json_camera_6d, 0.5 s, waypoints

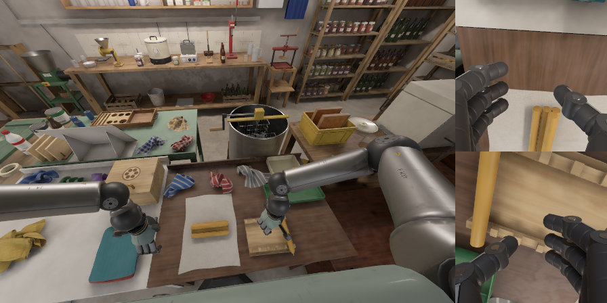R 197 331 694, 11 65 75, -88 42 -24, 28, tips 0 -24 145, 23 22 146, 0 22 147, -23 22 147. L -293 349 610, 0 69 73, -10 -72 68, 49, tips 0 34 145, 23 -33 147, 0 -33 147, -23 -33 147. Base. Camera 816, 0 -69 -73
{"right": {"position": [0.197, 0.331, 0.694], "rotation": [0.470, 0.631, -0.617, -0.876, 0.418, -0.240], "gripper": 0.028, "thumb": [0.000, -0.024, 0.145], "index": [0.023, 0.022, 0.146], "middle": [0.000, 0.022, 0.147], "ring": [-0.023, 0.022, 0.147]}, "left": {"position": [-0.293, 0.349, 0.610], "rotation": [-0.995, 0.072, -0.072, -0.102, -0.723, 0.684], "gripper": 0.049, "thumb": [0.000, 0.034, 0.145], "index": [0.023, -0.033, 0.147], "middle": [0.000, -0.033, 0.147], "ring": [-0.023, -0.033, 0.147]}, "base": [0.000, 0.000, 0.000]}

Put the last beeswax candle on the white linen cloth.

{"right": {"position": [0.259, 0.341, 0.692], "rotation": [0.163, 0.715, -0.680, -0.977, 0.212, -0.012], "gripper": 0.029, "thumb": [0.000, -0.024, 0.145], "index": [0.023, 0.022, 0.146], "middle": [0.000, 0.022, 0.147], "ring": [-0.023, 0.023, 0.147]}, "left": {"position": [-0.293, 0.348, 0.610], "rotation": [-0.995, 0.071, -0.073, -0.102, -0.723, 0.683], "gripper": 0.050, "thumb": [0.000, 0.035, 0.145], "index": [0.023, -0.033, 0.147], "middle": [0.000, -0.033, 0.147], "ring": [-0.023, -0.033, 0.147]}, "base": [0.000, 0.000, 0.000]}
